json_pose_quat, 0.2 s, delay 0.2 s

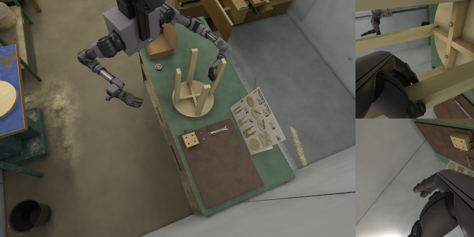R 309 -284 1244, 53 17 83, 81 18 -56, 96, tips 15 -12 123, 26 105 124, 5 106 125, -16 106 122, -40 102 103. L 503 318 1111, 76 -41 -51, 51 86 7, 26, tips 15 -28 124, 23 -70 124, 5 -69 125, -13 -67 122, -32 -65 109. Base. Camera 929 -545 2409, -26 30 -92, 67 74 5
{"right": {"position": [0.309, -0.284, 1.244], "rotation": [0.751, -0.244, 0.164, -0.591], "gripper": 0.096, "thumb": [0.015, -0.012, 0.123], "index": [0.026, 0.105, 0.124], "middle": [0.005, 0.106, 0.125], "ring": [-0.016, 0.106, 0.122], "little": [-0.040, 0.102, 0.103]}, "left": {"position": [0.503, 0.318, 1.111], "rotation": [0.487, 0.247, 0.832, -0.101], "gripper": 0.026, "thumb": [0.015, -0.028, 0.124], "index": [0.023, -0.070, 0.124], "middle": [0.005, -0.069, 0.125], "ring": [-0.013, -0.067, 0.122], "little": [-0.032, -0.065, 0.109]}, "base": [0.000, 0.000, 0.000]}

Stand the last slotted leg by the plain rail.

{"right": {"position": [0.310, -0.285, 1.244], "rotation": [0.751, -0.244, 0.164, -0.592]}, "left": {"position": [0.500, 0.320, 1.107], "rotation": [0.495, 0.250, 0.826, -0.103], "gripper": 0.011, "thumb": [0.018, -0.061, 0.110], "index": [0.022, -0.054, 0.120], "middle": [0.005, -0.057, 0.121], "ring": [-0.012, -0.061, 0.120]}}
